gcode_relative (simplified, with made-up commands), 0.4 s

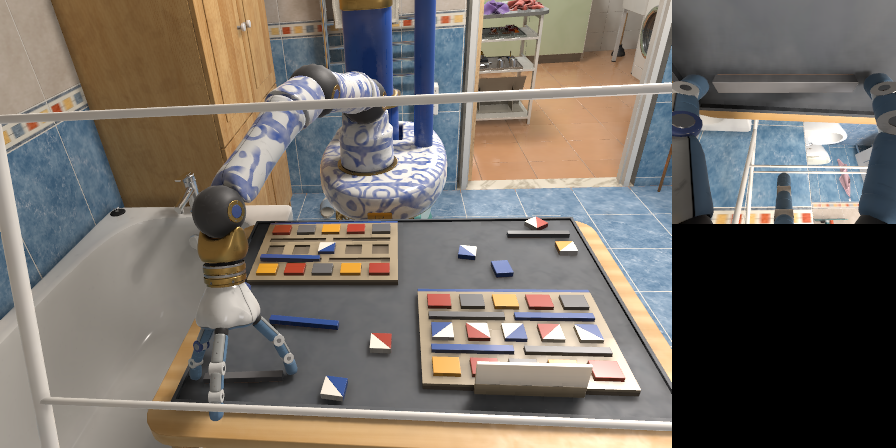R 780 -150 44, 43 4 -90, 37 90 22, 142, tips 0 -85 145, 76 44 143, -76 44 144. Base. Camera 1232 100 593, -84 -14 -52, -12 99 -8

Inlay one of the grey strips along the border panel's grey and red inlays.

G91 G1 X0.0 Y0.0 Z0.0 A0.0 B0.0 C0.0 S138.6
M100 (thumb) 0.0 1.8 -0.8
M100 (index) -3.8 -2.7 1.1
M100 (middle) 4.2 -2.4 0.7
